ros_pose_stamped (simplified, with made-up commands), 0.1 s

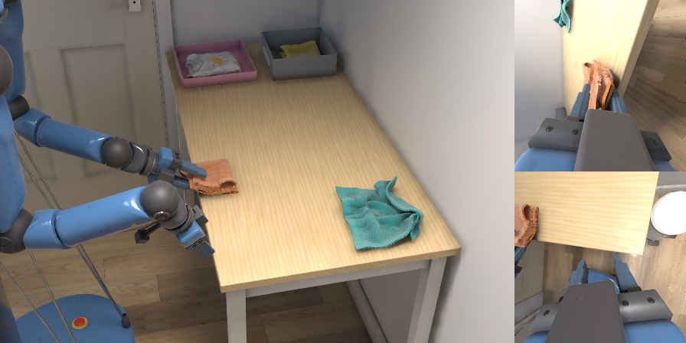R 441 -203 71, 37 33 -87, 31 -92 -23, 50. L 469 74 37, 86 0 -50, -50 0 -86, 37. Base. Camera 333 -1316 1093, 17 79 -60, 98 -21 0
right_pose: {position: {x: 0.4410, y: -0.2032, z: 0.0710}, orientation: {x: -0.958, y: -0.127, z: -0.211, w: 0.147}}
right_gripper: {position: 0.0495}
left_pose: {position: {x: 0.4692, y: 0.0742, z: 0.0366}, orientation: {x: -0.613, y: 0.613, z: -0.354, w: 0.351}}
left_gripper: {position: 0.0368}
base: {forward: 0.0000, left: 0.0000, turn_left: 0.000}

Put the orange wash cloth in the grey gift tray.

right_pose: {position: {x: 0.4412, y: -0.2031, z: 0.0710}, orientation: {x: -0.958, y: -0.127, z: -0.210, w: 0.146}}
left_pose: {position: {x: 0.4693, y: 0.0742, z: 0.0360}, orientation: {x: -0.613, y: 0.613, z: -0.354, w: 0.352}}
left_gripper: {position: 0.0338}
